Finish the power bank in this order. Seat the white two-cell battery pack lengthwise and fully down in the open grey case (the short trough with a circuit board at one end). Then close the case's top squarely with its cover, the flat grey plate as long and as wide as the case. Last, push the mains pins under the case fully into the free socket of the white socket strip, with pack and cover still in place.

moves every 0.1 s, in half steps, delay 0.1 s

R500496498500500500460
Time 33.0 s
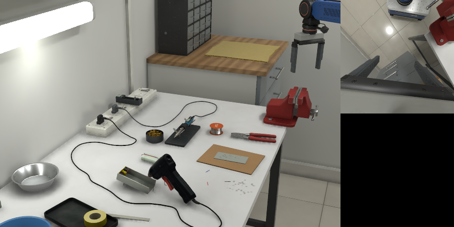C522 R656665776500600499408500462128

R489494486500498500460
R471490467502496502460
R452482447504494501500
R438478431504494501500
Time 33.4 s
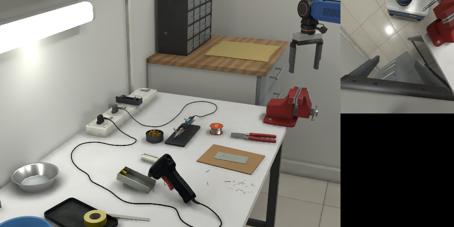C522 R650663770500600501409500459104

R428478421503492503468
R425478418503492503500
R425476416503492503500
R423478416503490503500
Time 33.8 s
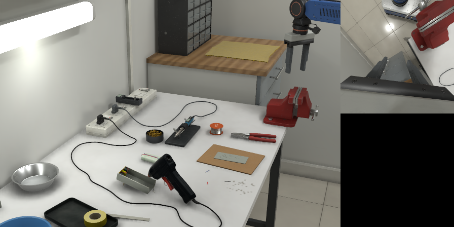C522 R635659753498600504411500454072

R423478416503490503500
R423480416503492505500
R423482416503492505500
R423484416503490503500
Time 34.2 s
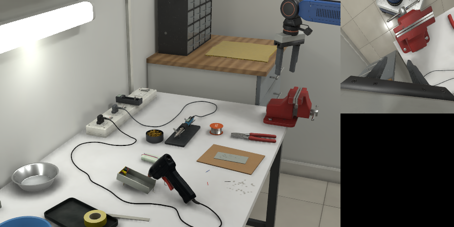C522 R619655735496600507414500449072

R423486416503490503500
R423488416503492505500
R423492414503492505500
R421496415501490506500
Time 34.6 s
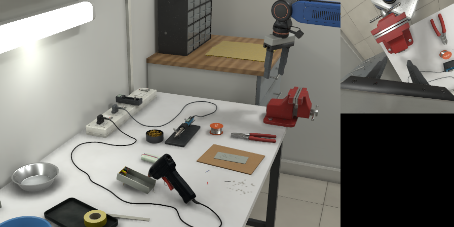C522 R603653717493599510418500443072

R421498417501490506500
R421498417501490506500
R421498415501490504500
R421498415501492504500
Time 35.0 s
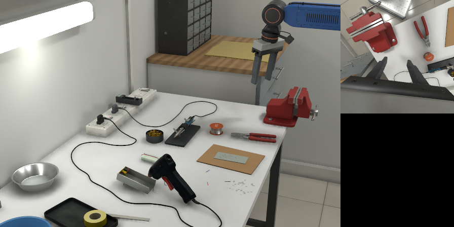C522 R586653699490599512422500437072

R421498415503492505500
R423498414503490505500
R421498415501490506500
R421500417501490506500
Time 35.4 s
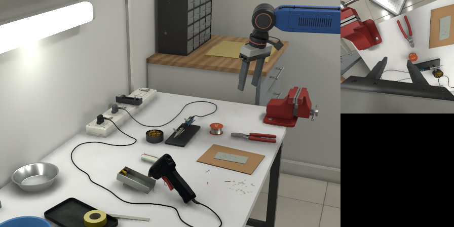C522 R569654681486598514426499433072

R421500417501490506500
R421498417501492504500
R421498415503492503500
R423498414503490505500
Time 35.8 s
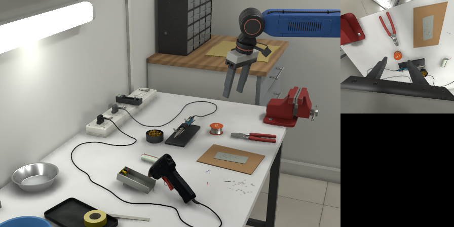C522 R553654663483597515431499428072

R423498416501490506500
R423498416501490506500
R423498416503492505500
R425498416503492505500
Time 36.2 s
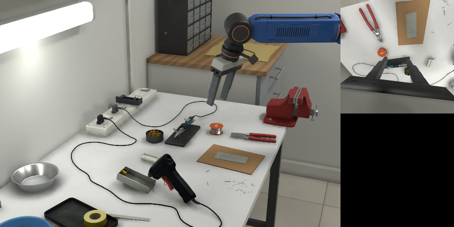C522 R536654645479596516436499423072

R425498416503490503500
R425498416503490503500
R423498416501490506500
R425496416501490506500
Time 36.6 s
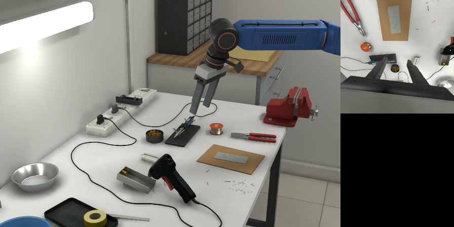C522 R520655627475596517441499419072

R425496416503492505500
R425498416503492505500
R425498416503490505500
R425496418503490505500
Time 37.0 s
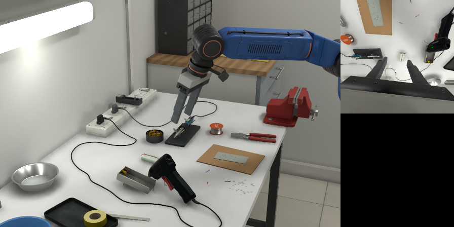C522 R503655609472594517447499416072

R425496416503492505500
R423498416503492503500
R425506418503490503500
R429520425503490505500
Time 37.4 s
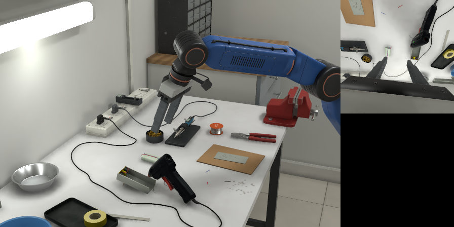C522 R487656591469593518452500412072

R442534437503492505500
R452554449501494504500
R460562457501494504500
R466564466501494504500
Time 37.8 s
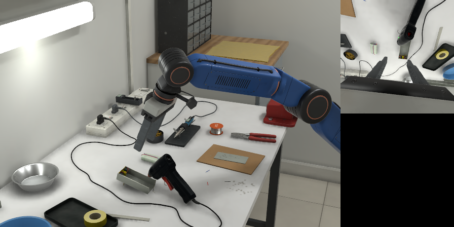C522 R476667579465592517457500410072

R474554473501496504500
R482534483501496504500
R492516490
hold
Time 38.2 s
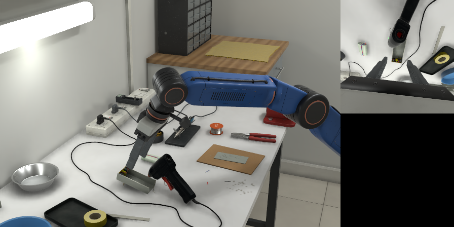C522 R471676575463591517459500409072

R502498498
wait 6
R504494499
R504492499
R503492497
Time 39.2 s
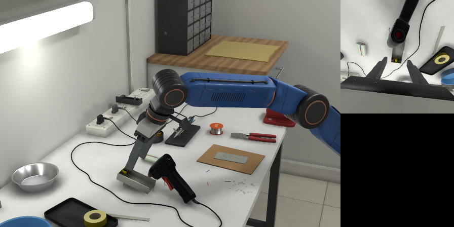C522 R471676575463591517459500409072

hold
hold
hold
R498514502497500495500
R493532506496500489500
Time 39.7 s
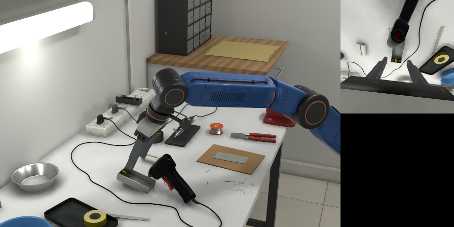C522 R471677575464592516459500409072

R488546509495500487500
R487546507496500491500
R489542506
R491536504
